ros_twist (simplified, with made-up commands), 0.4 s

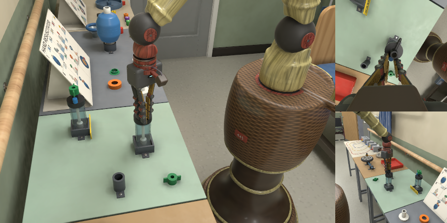R 558 -121 167, 1 -1 -100, -100 -4 -1, 14. Camera 976 507 759, -50 -62 -61, -79 61 4

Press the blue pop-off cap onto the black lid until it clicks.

twist: {linear: {x: -0.001, y: -0.001, z: 0.000}, angular: {x: 0.00, y: 0.01, z: 0.00}}
gripper: {position: 0.025}
